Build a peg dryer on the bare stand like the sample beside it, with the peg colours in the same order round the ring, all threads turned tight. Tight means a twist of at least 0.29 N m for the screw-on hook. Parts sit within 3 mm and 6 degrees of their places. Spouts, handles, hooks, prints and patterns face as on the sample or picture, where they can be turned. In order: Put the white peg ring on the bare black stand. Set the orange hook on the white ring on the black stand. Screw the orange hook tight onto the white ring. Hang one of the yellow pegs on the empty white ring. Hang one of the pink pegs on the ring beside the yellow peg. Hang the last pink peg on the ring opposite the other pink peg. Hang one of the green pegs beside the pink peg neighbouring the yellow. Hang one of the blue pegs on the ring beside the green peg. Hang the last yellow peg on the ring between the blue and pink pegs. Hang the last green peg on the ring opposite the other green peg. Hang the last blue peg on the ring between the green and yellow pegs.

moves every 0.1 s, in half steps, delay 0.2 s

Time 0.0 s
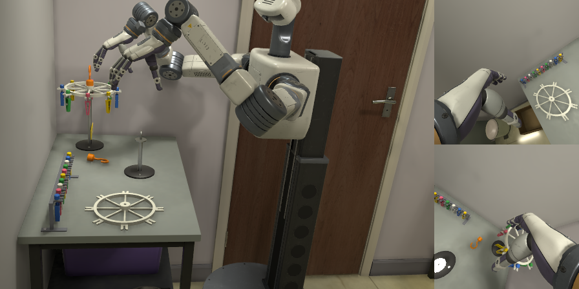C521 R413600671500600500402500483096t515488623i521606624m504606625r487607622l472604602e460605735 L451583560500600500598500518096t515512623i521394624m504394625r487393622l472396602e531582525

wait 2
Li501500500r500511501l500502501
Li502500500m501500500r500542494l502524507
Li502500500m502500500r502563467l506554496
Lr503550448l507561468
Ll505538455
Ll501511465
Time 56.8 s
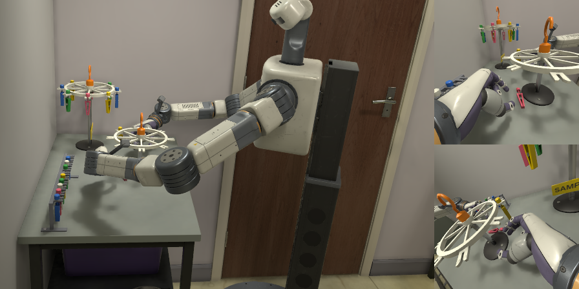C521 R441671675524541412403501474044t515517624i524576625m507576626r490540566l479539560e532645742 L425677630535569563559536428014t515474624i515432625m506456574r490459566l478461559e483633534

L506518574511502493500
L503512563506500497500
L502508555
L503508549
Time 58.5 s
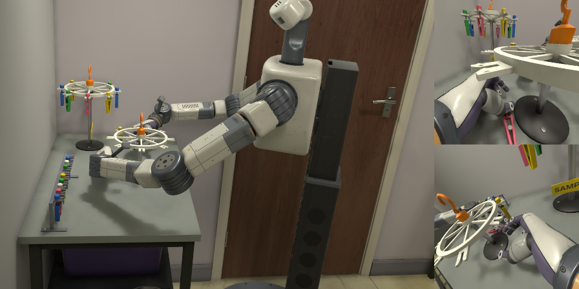C521 R441672675524541412403501474044t515517624i524576625m507576626r490540566l479539560e532645742 L421683650535572560558534425016t514475624i515432625m506456574r490459566l478461559e478639553

L468502471467500518500e473446490
L472502470468500516500
L476502466470500514500
L481502463472500514500
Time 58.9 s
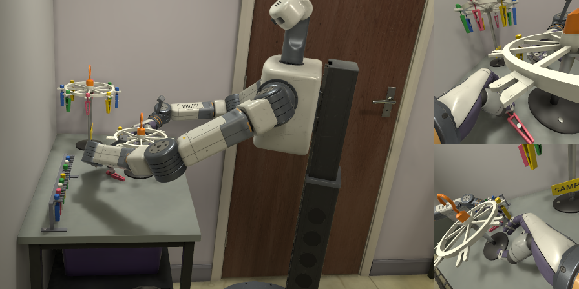C521 R441671675524541412403501474044t515517624i524576625m507576626r490540566l479539560e532645742 L415684644527587542554523419015t514474625i515432625m506456574r490459566l478461559e472630551

L487504460478500511500
L492502458485500508500
L496502455492500503500
L500502454496500501500
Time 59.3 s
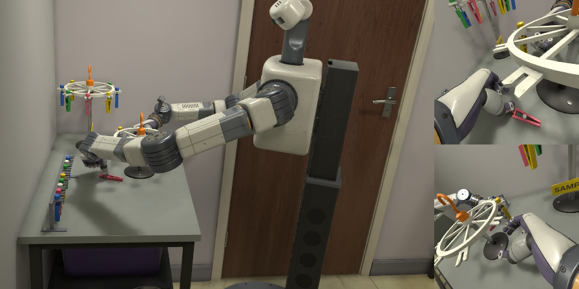C521 R441671675524541412403501474044t515517624i524576625m507576626r490540566l479539560e532645742 L412685636520593530553516417014t515474624i515432625m506456574r490459566l478461559e471623548

L504492460
L504478470
L510468471495500495500
L515470464488500488500e500460474
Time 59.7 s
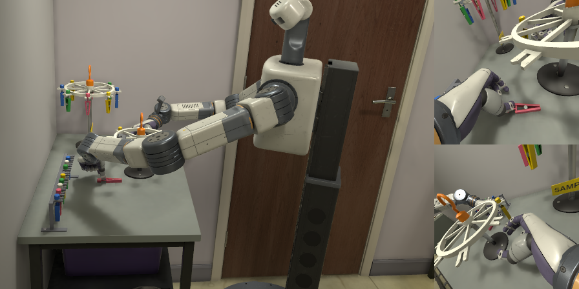C521 R441671675524541412403501474044t515517624i524576625m507576626r490540566l479539560e532645742 L412683629520593529553515417014t515474624i515432625m506456574r490459566l478461559e473622542

L520478458484502486500e497462479
L520488460486502486500e498468484
L514494472490502488500e499484492
Le498490498
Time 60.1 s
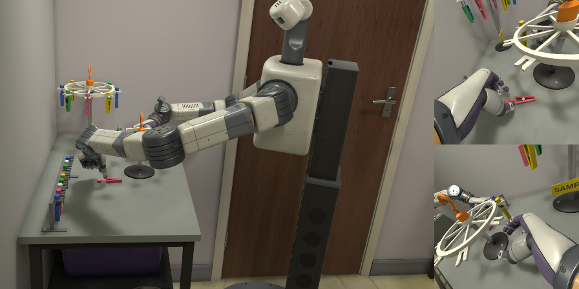C521 R441671675524541412403501474044t515517624i524576625m507576626r490540566l479539560e532645742 L416679622527594521553504416014t515474624i515432625m506456574r490459566l478461559e473615538

hold
hold
hold
hold
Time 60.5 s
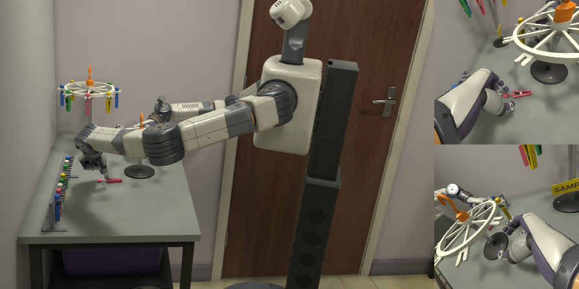C521 R441671675524541412403501474044t515517624i524576625m507576626r490540566l479539560e532645742 L417678620530593519553500415014t515474624i515432625m506456574r490459566l478461559e473614537

Lt500499500
L498502502499504504500t500496499i500502500
L493502505497510506500t501494499i501504499m500500497r500500497l500500498
L489504507495520509500t500501500i500500501m499500500r500500501l500500501
L484504510494526513500i499498501m500500501
L482508512494528515500t500503501r500500502
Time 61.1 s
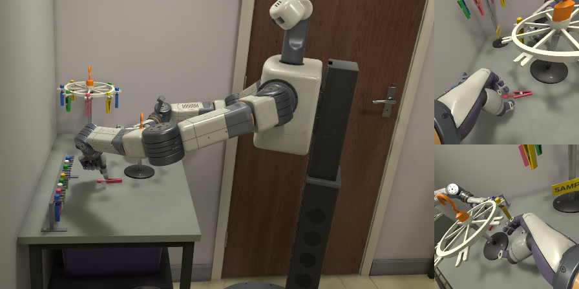C521 R441671675524541412403501474044t515517624i524576625m507576626r490540566l479539560e532645742 L416679620529594517550500413009t515470624i516435625m506456573r490459564l478461558e472614539

L484510510494528515500
L487516506494522511500
L491522505497516510500
L496526501
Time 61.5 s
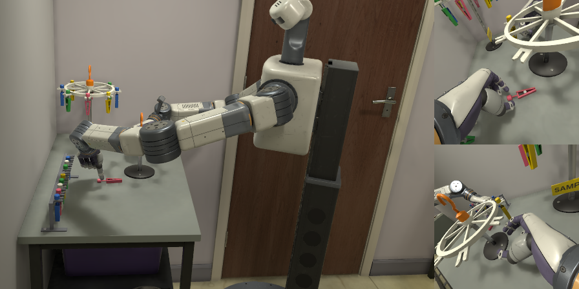C521 R441671675524541412403501474044t515517624i524576625m507576626r490540566l479539560e532645742 L412681622521597507531500405014t515473625i515432626m506457574r490459566l478461560e469616546

L498526502
L500518500
hold
hold
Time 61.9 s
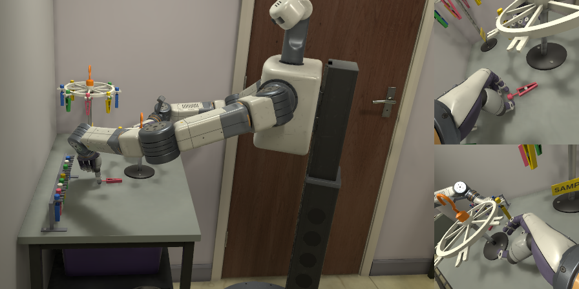C521 R441671675524541412403501474044t515517624i524576625m507576626r490540566l479539560e532645742 L412685622519598506528500404014t515473625i515432626m506457574r490459566l478461560e469618548

Lt500493500i501507500
hold
Lt500493500i501507500
Lt500494500i501507500
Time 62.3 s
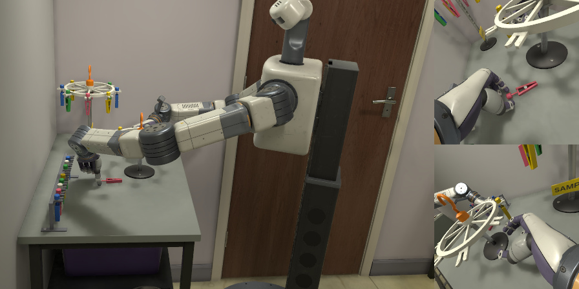C521 R441671675524541412403501474044t515517624i524576625m507576626r490540566l479539560e532645742 L412686622519598506528500404005t515468625i516438626m506456574r490459566l478461560e469618548

Lt500494500i501507500
Lt500496498i501506498m500500499r500500499l501500499
L500500500t500495497i500506497m500500497r500500497l501500498
L502486498l501500497
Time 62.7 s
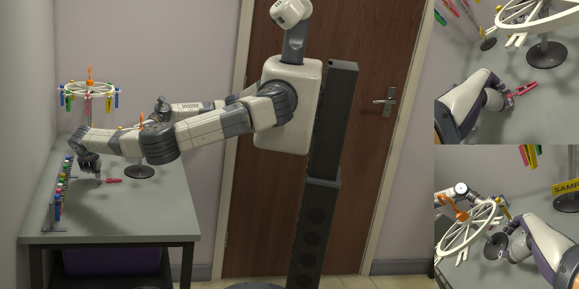C521 R441671675524541412403501474044t515517624i524576625m507576626r490540566l479539560e532645742 L412685622519598506528501404003t515466626i516440627m506456574r490459566l479461560e469618548

L505468497m500500497r500500497
L508454487498494502500t501495499m500500497r500500497l500500498
L514454476498486502500e511460449
L520464458495476503500e522458430
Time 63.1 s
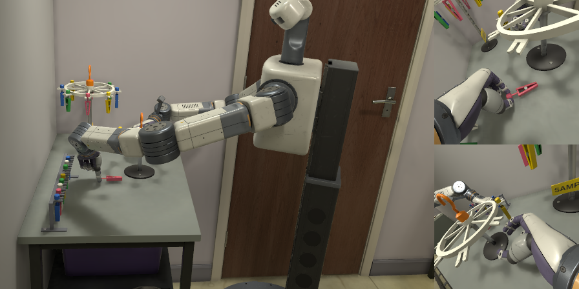C521 R441671675524541412403501474044t515517624i524576625m507576626r490540566l479539560e532645742 L412681621519598506529500404003t515467624i516441626m506456570r490459562l479461557e470616545

L526472445495466503500i501504499m500500499l500499499
L528476441495460503500
L530472444495458505500
L534466448495460505500
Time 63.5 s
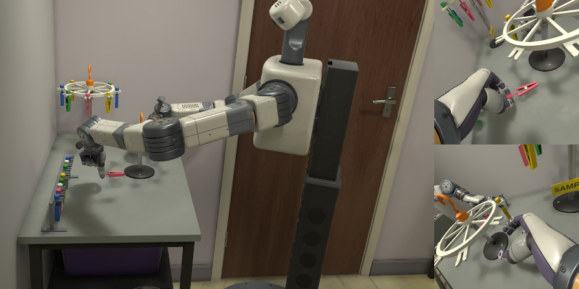C521 R441671675524541412403501474044t515517624i524576625m507576626r490540566l479539560e532645742 L417675612515599506548498412003t515467624i516441626m506456569r490459561l479460555e475608530

L535460454493460505500
L534456458494458503500
L533454464494458503500
L530456470495458505500
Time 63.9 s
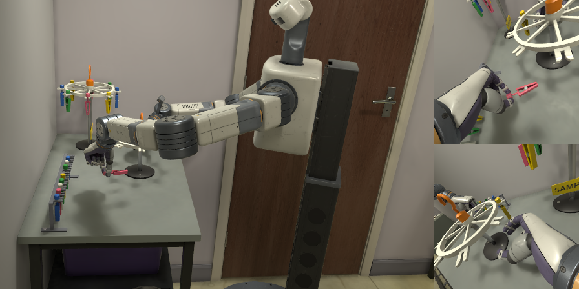C521 R441671675524541412403501474044t515517624i524576625m507576626r490540566l479539560e532645742 L423667603509599505570497428003t515467624i516441626m506456569r490459561l479460555e483601518

L527460478493458505500
L522468485493458505500
L519474493493460505500
L516478498495460505500
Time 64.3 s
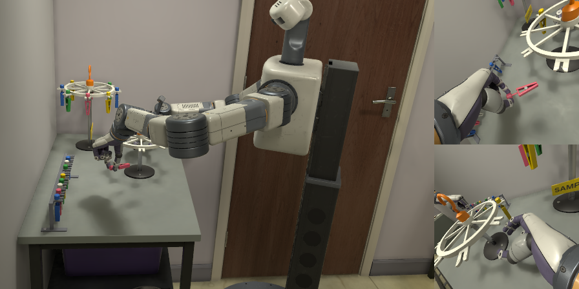C521 R441671675524541412403501474044t515517624i524576625m507576626r490540566l479539560e532645742 L428660598504600503587498450003t515467624i516441626m506456569r490459561l479460555e489597513

L514480502495462503500e486490514
L511486506495470503500
L507492505496478501500
hold
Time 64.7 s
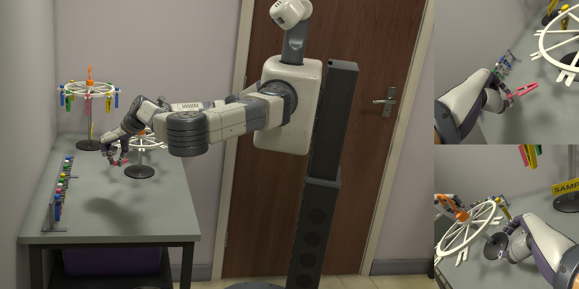C521 R441671675524541412403501474044t515517624i524576625m507576626r490540566l479539560e532645742 L431656598500600501596500473003t515467624i516441626m506456569r490459561l479460555e487596514

hold
L500500500
L500500500500500500500
hold
L503500510
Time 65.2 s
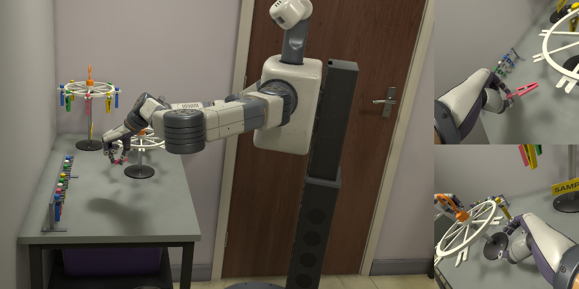C521 R441671675524541412403501474044t515517624i524576625m507576626r490540566l479539560e532645742 L431655598500600500598500478003t515467624i516441626m506456569r490459561l479460555e486596515

L506500527
L510500546
L512500558500500502500
L512494556
L510482542
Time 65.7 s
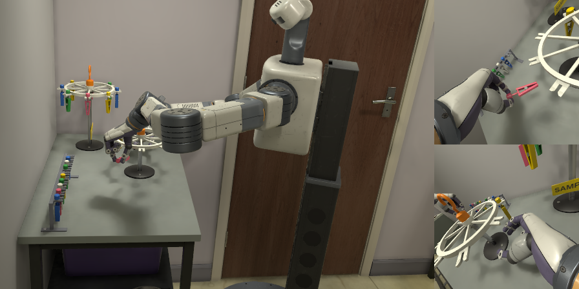C521 R441671675524541412403501474044t515517624i524576625m507576626r490540566l479539560e532645742 L433655605500600500598500478003t515467624i516441626m506456569r490459561l479460555e481597520

L506474527
L504470517
L504470517e488480514
L504470517
